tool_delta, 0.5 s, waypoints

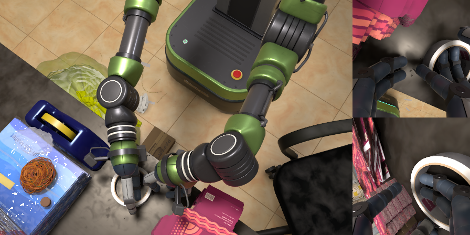R -94 803 88, 9 68 -73, -9 74 67, 26, tips 0 -22 146, 12 21 146, -12 20 146. L -23 807 117, -26 96 -14, -96 -25 11, 13, tips 0 16 146, 12 -14 146, -12 -14 146. Camera 836, 1 94 34, 100 -1 0

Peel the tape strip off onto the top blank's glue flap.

R500504501501500500502t500500500i500501500m500502500 L479495498500500500499t500500500i500500500m500500500
